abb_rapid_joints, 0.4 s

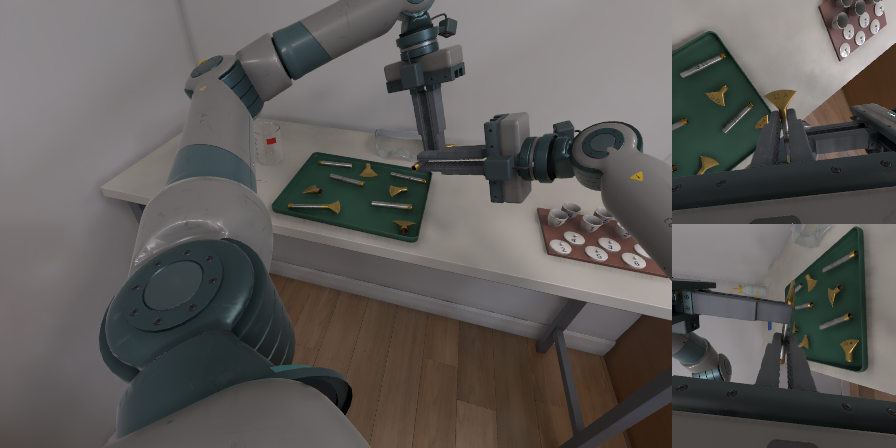R joints 80 -20 -72 59 -64 49 42, 490 477 159, -33 87 -38, 12 -36 -93, 10. L joints 99 78 -76 95 111 -98 43, 528 501 164, 13 -35 -93, 32 -87 37, 12. Torso joints 585. Camera 94 79 469, 35 67 -65, 89 -46 0
T_ROB_R: MoveAbsJ [80.3,-20.3,-72.1,58.6,-64.0,49.3,42.2], vmax, fine, tool0;
T_ROB_R: g_MoveTo 9.6;
T_ROB_L: MoveAbsJ [99.2,78.3,-76.2,95.5,111.1,-97.9,42.9], vmax, fine, tool0;
T_ROB_L: g_MoveTo 11.8;
Set_torso [585.4];

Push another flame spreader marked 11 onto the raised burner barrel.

T_ROB_R: MoveAbsJ [80.5,-20.8,-71.8,56.9,-63.9,49.6,41.4], vmax, fine, tool0;
T_ROB_R: g_MoveTo 0.0;
T_ROB_L: MoveAbsJ [99.2,78.3,-76.2,95.4,111.4,-98.2,42.9], vmax, fine, tool0;
T_ROB_L: g_MoveTo 0.0;
